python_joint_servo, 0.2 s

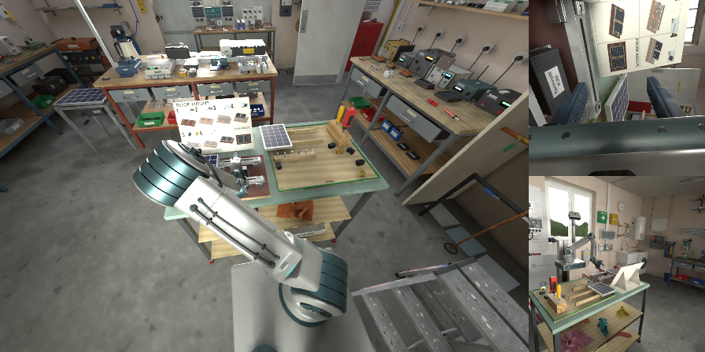R joints -61 50 -40 128 26 -50 -67, 616 166 143, 96 -3 -28, 28 -1 96, 72. Torso joints 610. Base. Camera 0 137 738, 64 -11 -76, -17 -99 0
arm.servo_j([-1.065, 0.875, -0.694, 2.230, 0.451, -0.877, -1.168])
arm.gripper.move(0.072)
torso.move(0.610)
base.move(0.000, 0.000, 0.000)

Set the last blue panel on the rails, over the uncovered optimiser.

arm.servo_j([-0.871, 0.833, -0.692, 2.177, 0.188, -0.801, -1.109])
arm.gripper.move(0.076)
